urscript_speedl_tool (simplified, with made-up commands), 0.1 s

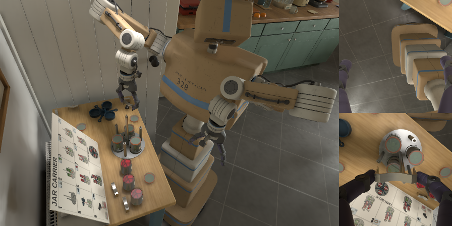R -122 687 741, -1 100 0, 82 1 -58, 53, tips 0 -34 145, 0 35 146. L 213 681 493, 0 100 0, -80 0 61, 126, tips 0 75 146, 0 -74 147. Base. Camera 955, 7 70 71, 99 -10 0

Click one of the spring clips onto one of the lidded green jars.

right: speedl(in_tool([-0.066, 0.210, -0.038, 0.01, 0.02, 0.67]), a=5)
right: rq_move(178)
right: set_thumb([0.000, 0.000, 0.000])
right: set_index([0.000, 0.000, 0.000])
left: speedl(in_tool([0.000, 0.000, 0.000, 0.00, 0.00, 0.00]), a=5)
left: rq_move(0)
left: set_thumb([0.000, 0.000, 0.000])
left: set_index([0.000, 0.000, 0.000])
set_base([0.000, 0.000, 0.00])
